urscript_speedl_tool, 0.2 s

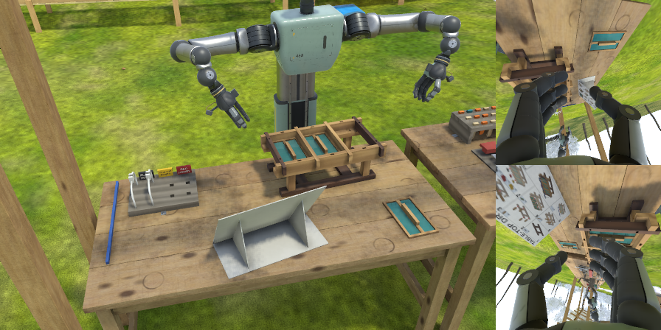R -70 868 1489, 55 81 -19, -10 29 95, 34, tips 0 -27 145, 23 25 147, 0 25 147, -23 25 147. L 707 870 1634, -43 82 -38, 26 -30 -92, 34, tips 0 27 145, 23 -25 146, 0 -25 147, -23 -25 147. Base. Camera 1251, -3 59 81, 100 6 0

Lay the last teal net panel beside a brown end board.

speedl(in_tool([-0.013, 0.012, -0.007, 0.01, 0.01, -0.01]), a=5) # right
rq_move(187) # right
set_thumb([0.000, 0.000, 0.000]) # right
set_index([0.000, 0.000, 0.000]) # right
set_middle([0.000, 0.000, 0.000]) # right
set_ring([0.000, 0.000, 0.000]) # right
speedl(in_tool([0.004, -0.012, -0.010, -0.01, -0.01, 0.00]), a=5) # left
rq_move(186) # left
set_thumb([0.000, 0.000, 0.000]) # left
set_index([0.000, 0.000, 0.000]) # left
set_middle([0.000, 0.000, 0.000]) # left
set_ring([0.000, 0.000, 0.000]) # left
set_base([0.066, -0.027, 0.00])
